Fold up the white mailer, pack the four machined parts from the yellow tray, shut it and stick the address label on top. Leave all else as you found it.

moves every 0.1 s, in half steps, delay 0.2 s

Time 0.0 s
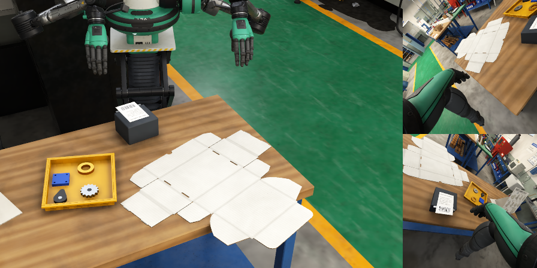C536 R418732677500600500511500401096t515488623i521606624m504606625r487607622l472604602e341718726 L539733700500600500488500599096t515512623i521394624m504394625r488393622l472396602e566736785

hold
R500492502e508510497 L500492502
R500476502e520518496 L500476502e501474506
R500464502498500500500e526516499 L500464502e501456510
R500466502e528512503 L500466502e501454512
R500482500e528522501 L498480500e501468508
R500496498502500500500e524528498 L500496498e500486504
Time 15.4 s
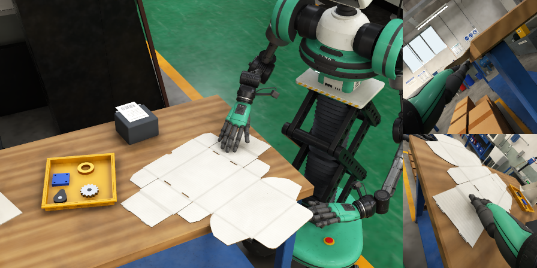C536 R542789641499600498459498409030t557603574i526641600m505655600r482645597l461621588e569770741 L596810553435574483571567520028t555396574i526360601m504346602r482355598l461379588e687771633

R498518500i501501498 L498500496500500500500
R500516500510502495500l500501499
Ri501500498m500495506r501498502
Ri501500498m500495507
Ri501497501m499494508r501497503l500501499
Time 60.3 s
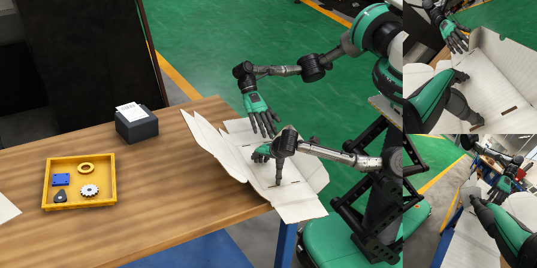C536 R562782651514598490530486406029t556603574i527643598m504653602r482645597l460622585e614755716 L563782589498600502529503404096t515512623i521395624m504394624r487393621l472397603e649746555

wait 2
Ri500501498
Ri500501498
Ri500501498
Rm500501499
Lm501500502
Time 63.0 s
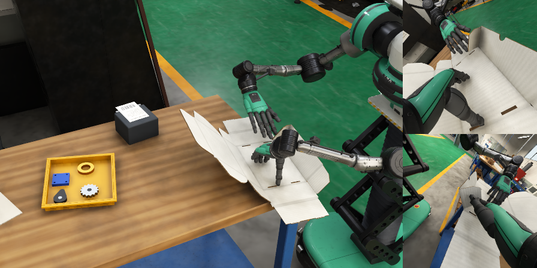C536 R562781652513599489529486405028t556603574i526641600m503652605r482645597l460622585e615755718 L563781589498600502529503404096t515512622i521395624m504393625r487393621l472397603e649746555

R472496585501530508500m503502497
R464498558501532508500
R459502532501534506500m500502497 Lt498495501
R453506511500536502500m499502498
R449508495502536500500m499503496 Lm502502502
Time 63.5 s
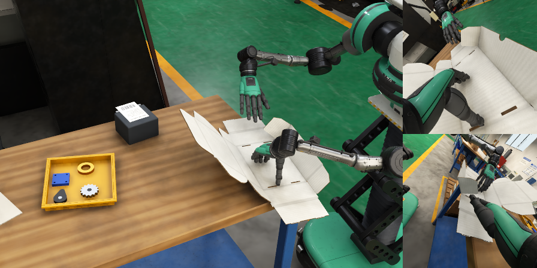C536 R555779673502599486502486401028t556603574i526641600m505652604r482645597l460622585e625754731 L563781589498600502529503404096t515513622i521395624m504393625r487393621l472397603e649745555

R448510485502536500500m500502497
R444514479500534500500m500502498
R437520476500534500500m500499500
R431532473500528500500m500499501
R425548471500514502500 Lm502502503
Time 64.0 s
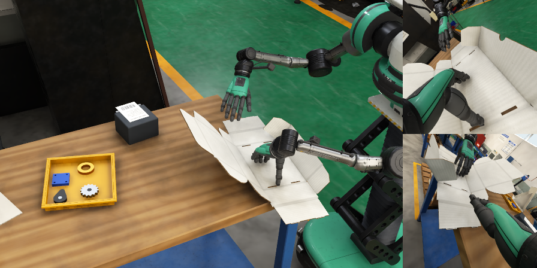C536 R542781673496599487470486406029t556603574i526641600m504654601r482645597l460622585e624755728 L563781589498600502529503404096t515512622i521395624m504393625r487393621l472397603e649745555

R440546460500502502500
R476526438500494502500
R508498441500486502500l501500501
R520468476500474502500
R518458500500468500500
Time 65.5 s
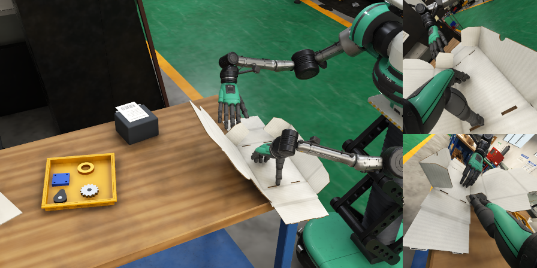C536 R536778655500599487504487401029t556603574i527642599m503653603r482645597l461623586e607749713 L563781589497600502529503404096t515512622i521395624m504394625r487393621l472397603e649745555

R511514451490508523500
R504520463492512519500i500500499m501501498
R503520468492512517500i500501499 Lt499496501
R503522472491514515500i500501499m501501499
R500524476491514513500
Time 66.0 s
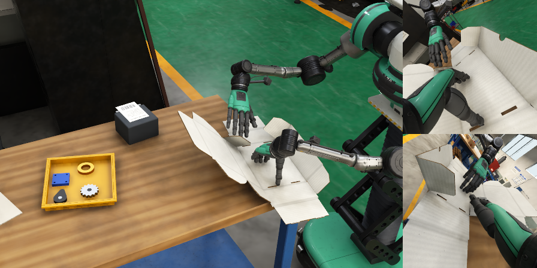C536 R539779644483597481508482402028t556603574i526641600m504653602r482645597l461623586e615756713 L563781589498600502529503404096t515512622i521395624m504394625r487393621l472397603e649745555

R498526478491512513500i500502497
R496526480491512513500i500501498 Lm502501502
R496520496494506505500i500502497
R495504529499492490500i500501499
R494490557504482481500i500501499m500499501
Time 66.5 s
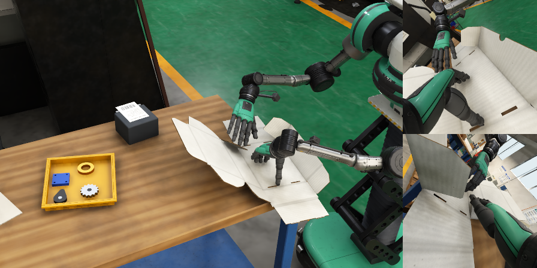C536 R540784637467591476499474403029t556603574i526641600m505654601r482645597l461623586e624763712 L563781589498600502529503404096t515512622i521395624m504394625r487393621l472397603e649745555

R493484567504478478500i500501499
R495484567504476476500i500501498m500499502
R494482565504476476500i500502497
R494478565502476476500m499500500
R498474562498478476500
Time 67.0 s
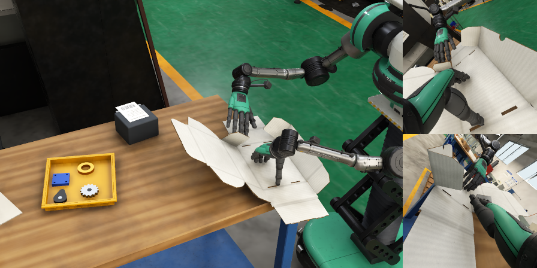C536 R540783649483595473508474404029t556603574i526641600m505654602r482645597l461623586e618757716 L563781589497600502529503404096t515512622i521395624m504394625r487393621l472397603e649745555

R501464552492482479500 Lm501502502
R507452531482488484500m500499500 Lt499496500
R508456515479496490500m500499500
R502478504m500499500
R498496500498500498500m500505494 Lt499495501
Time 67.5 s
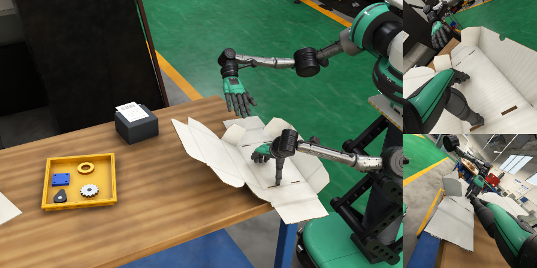C536 R541775663505594467519467408027t556603574i526640601m504651605r482645597l461623586e610749718 L563781589497600502529503404096t515512623i521395624m504394625r487393621l472397603e649745555

Lt499496501
hold
hold
Rm500499500
R494504499
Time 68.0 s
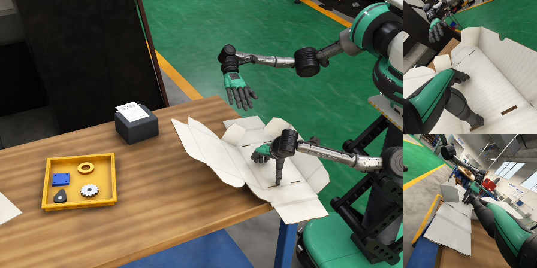C536 R543770664508591460519460411027t556603574i526640601m504651606r482645597l461623586e610749718 L563781589497600502529503404096t515512622i521395624m504394625r487393621l472397603e649745555

Lt500496501
R494504499m500505493 Lt500495501
hold
hold
hold
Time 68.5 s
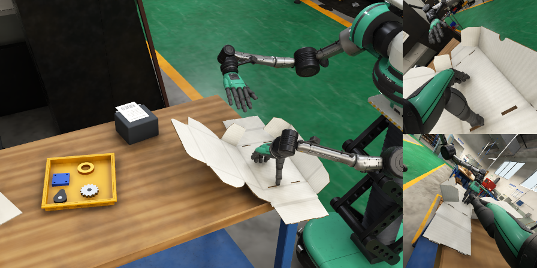C536 R542770664508591460519460411026t556603574i526640601m504648608r482645597l461623586e610749718 L563781589497600502529503404096t515512622i521395624m504394625r487393621l472397603e649745555

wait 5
Rm500499500
Rm500503496
hold
Lm502502501
hold
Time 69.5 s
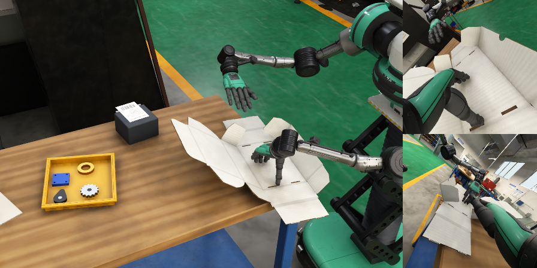C536 R542770664508592460519460411026t556603574i526641601m504648608r482645597l461623586e609749718 L563781589497600502529503404096t515512622i521395624m504394625r487393621l472397603e649745555

hold
hold
hold
hold
Lm501502502
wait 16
R526514523502514500500
R557526547502528504500
R572528557503534506500e620550570 Lm500503502
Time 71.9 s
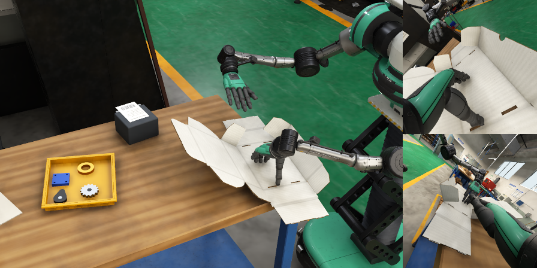C536 R543770664507592460518460410027t556603574i526641600m504650606r482645597l461623586e609749718 L563781589498600502529503404096t515512622i521395624m504393625r487393621l472397603e649745555

R572526555504534504500
R570528553504532504500 Lt499495501
R570530553504532504500
R570530553504532504500
R567532552504532504500
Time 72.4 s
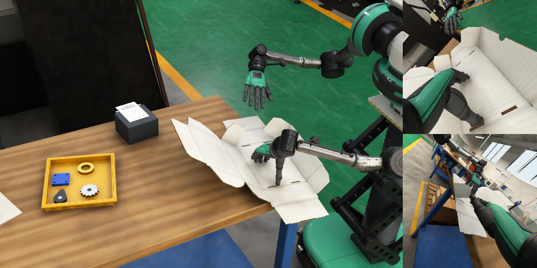C536 R562777679490593464492463407027t556603574i526641600m504650606r482645597l461623586e640759734 L563781589498600502529503404096t515512622i521395624m504394625r487393621l472397603e649745555

R561542544500532504500
R554554533496532504500
R538572516492530505500
R520588500486526505500 Lt500495501
R509598487482524506500e550506455
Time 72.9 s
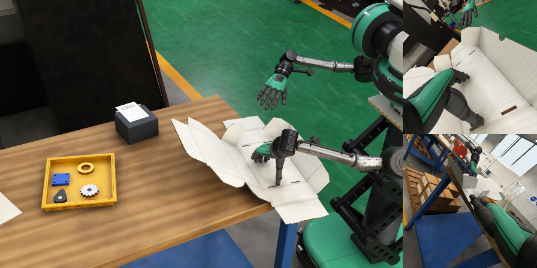C536 R578788691475592469466462414027t556603574i526641600m504650606r482645597l461623586e674762733 L563781589498600502529503404096t515512622i521395624m504394625r487393621l472397603e649745555

R500594480482522506500e530498481 Lm502503502
R477558474490514505500e495504494
R453520469496508502500e467516495
R438500464500506500500
R440494466
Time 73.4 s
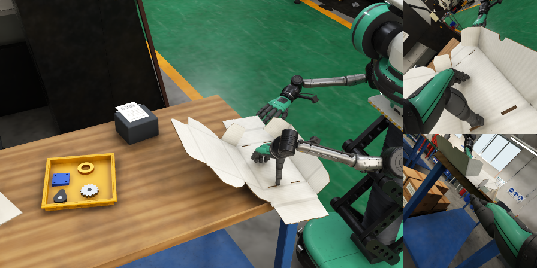C536 R579808687465586463454450427027t556603574i526641600m504650606r482645597l461622586e685764723 L563781589497600502529503404096t515512622i521395624m504394625r487393621l472397603e649745555

R456478482502490500500
R474462499502478500500
R481452508502474502500
R480452506504472502500
R480460500504472500500r500501500
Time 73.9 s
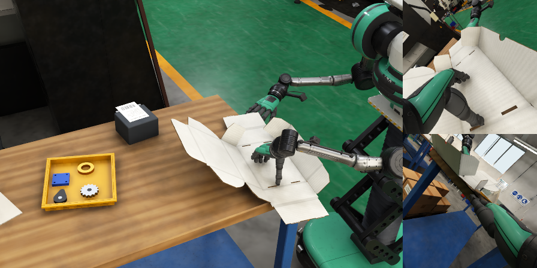C536 R566802681467586461460450423027t556603574i526641600m504650606r483644598l461622586e672767726 L563781589497600502529503404096t515512622i521395624m504394625r487393621l472397603e649746555

R479468494504472500500
R481474492504472500500
R481472492502472502500i501503496m500504495
R481472492502472502500i501503495m501504494r500500499
R481472490504474500500m501505493
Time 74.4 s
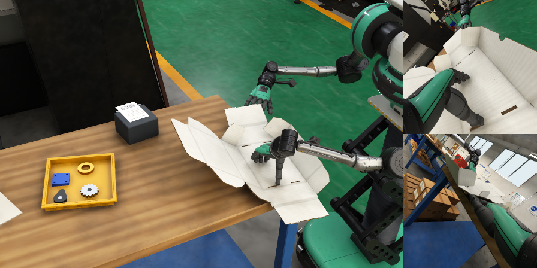C536 R562792681477588457482453414027t556603574i526641601m504650607r482645598l461622586e657764733 L563781589497600502529503404096t515512622i521395624m504394625r487393621l472397603e649746555

R486470477503476492500m502505492r500500499
R490468465503480486500i500502497m502505492
R490466459502480484500m501505492r500500501 Lm501502501
R491464455502480484500m501505492
R496462436505478489500m500504491
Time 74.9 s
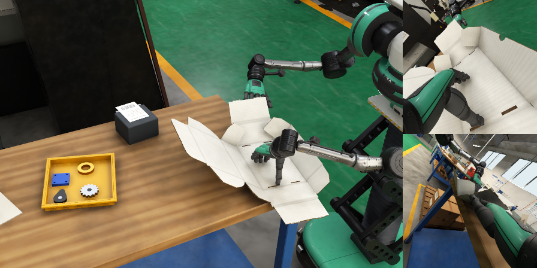C536 R559784675492589456498456410027t556603574i526641600m505651605r482645597l461622586e641760735 L563781589497600502529503404096t515512622i521395624m504394625r487393621l472397603e649746555

R503462413508476497500r500499500
R512474400508480501500m499503492
R517490408508488501500
R506500463502498500500
R490502523m500502499
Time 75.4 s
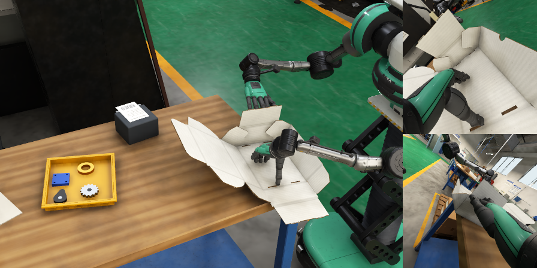C536 R561775654506592462514461409029t556603574i526641601m505654597r482644598l461622586e626757728 L563781589498600502529503404096t515512622i521395624m504393625r487393621l472397603e649746555

R483504552494504499500m500501501 Lm501503502
R483508556494506499500m499499503
R486516558496508498500m499498504
R488524558498510498500
R488528558496512498500m500498503
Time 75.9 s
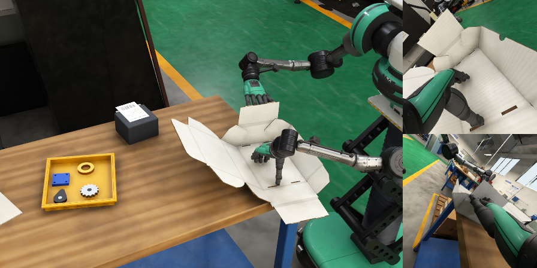C536 R560776662505591459511459410030t556603574i526641601m504657596r482645597l461622586e627757729 L563781589498600502529503404096t515512622i521395624m504393625r487393621l472397603e649746555

R488524560498512500500m500498503
R491504571504512500500m500498503
R496480581512512499500
R499468587514510499500 Lm501503503
R498468581514510499500
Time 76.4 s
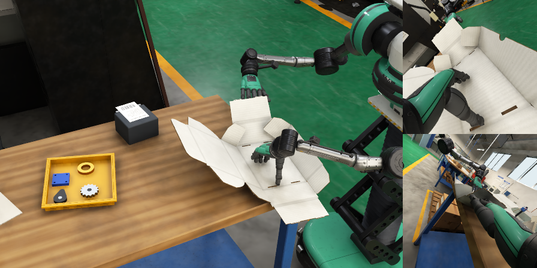C536 R558779679500591458501458409029t556603574i526641601m504654601r482645597l461622586e633756735 L563781589498600502529503404096t515512622i521395624m504393625r487393621l472397603e649746555

R499482550
R498496516504502500500
hold
Lm501503501
hold
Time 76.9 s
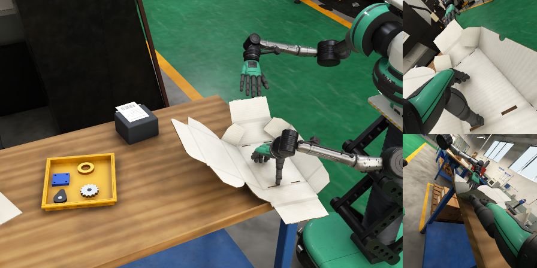C536 R558773693498594465495465406028t556603574i526641601m504653602r482645597l461622586e637751743 L563781589497600503529503404096t515512622i521395624m504394626r487393621l472397603e649746555

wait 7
Lt500495501m501502501
hold
hold
hold
hold
Lm501503502
hold
hold
hold
hold
Lm502503503
hold
hold
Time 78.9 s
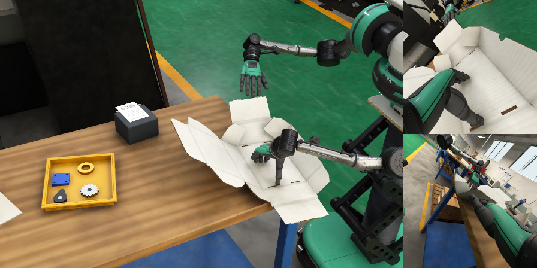C536 R558773693498594466495466406028t556603574i526641601m504653602r482645597l461622586e637751743 L563781589498600502529503404096t515512622i521395624m504393625r487393621l472397603e649745555

Lt500495501m501503502
hold
hold
hold
Lm501503501
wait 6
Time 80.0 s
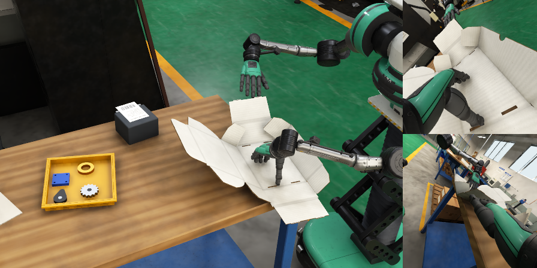C536 R558773693498594466495466406029t556603574i526641600m504653602r482645597l461622586e637751743 L563781589498600502529503404096t515512622i521395624m504394625r487393621l472397603e649746555

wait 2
Rt504498501i500501499m500500501
Rt519479513i499492508m500493507r500498503
Rt520450532i497481516m500477517r502490510l502497504
Rt497422545i495470521m500462521r504477519l505491510
Rt452408539m500463515r504471519l509485515
Rt445430521i498482509m500475507l508488510
Rt455458504r502483507
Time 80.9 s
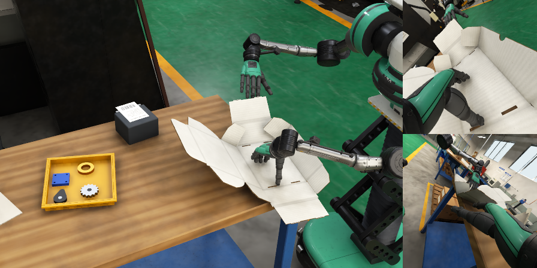C536 R558773693498594466495466406061t572546612i522618618m504624621r485629611l464617592e637751743 L563781589498600502529503404096t515512622i521395624m504394625r487393621l472397603e649746555

Rt480482497l503497502
Rt491493498l502497502
Rt496497499m500499500l502496503
hold
Rl501497502
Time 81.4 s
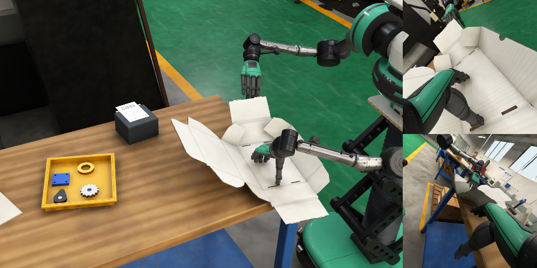C536 R558773693498594466495466406096t517488623i521606624m504607625r488607621l471606601e637751743 L563781589498600502529503404096t515512622i521395624m504394625r487393621l472397603e649746555

Rl500501500
hold
Lm501503502
R493484493502500500500t500505501i500493501m500494500r500495500l500497502 L504508502
R487444475508500499500l500496502 L502464502495500494500
R484412461512500499500t500505501m500494500r500495500l500496502 L500420500t500499501e484468485
R486402457514500499500t500505501i500498500m500499500r500496500 L502390498t500503500m500499499
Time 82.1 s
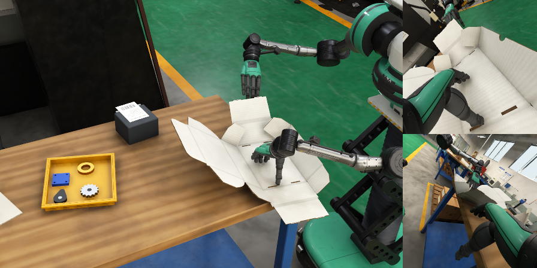C536 R558773693498594466495466406096t515488623i521606624m504606625r488607622l472604603e636751743 L563781589498600502529503404096t515511622i521395624m504394625r487393621l472397603e649746555

R488402457512500499500t500503500m500498500 L517400486502498500500t500505500
R485402455512500501500 L540424462510494503500m499498499
R488412445514496501500 L562454442517492506500m499498499
R497430426514492501500i500501500 L575484430521492508500
R505452409514490501500 L583502425523490506500
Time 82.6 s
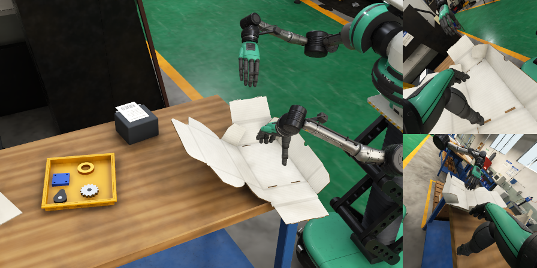C536 R553747682499598478495478403088t515496624i521598625m504599625r488599622l472599605e622740743 L567758586498600503531504405096t515512623i521395624m505395626r487393622l472397603e649740549

R512476398514486501500 L585508423523490506500
R516494394512484501500 L585508423521490508500
R517500392512484501500 L585508423521490508500
R520506394512484501500 L585508425521492506500
R520520398510484503500 L585510425523492508500
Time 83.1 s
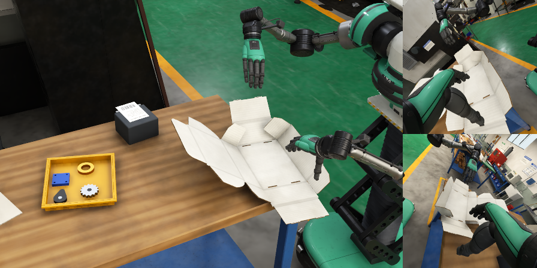C536 R555737658501600492506492400088t515496624i521599625m504599625r488599622l472599605e605734729 L588757567489597522538525411096t515512623i521395624m504393625r487393622l472397603e676748536

R519540406506484501500 L570508439519492506500
R518556414502486500500 L537504468
R517568424498486500500 L509502491
R515576428498488500500
R512582439498490500500
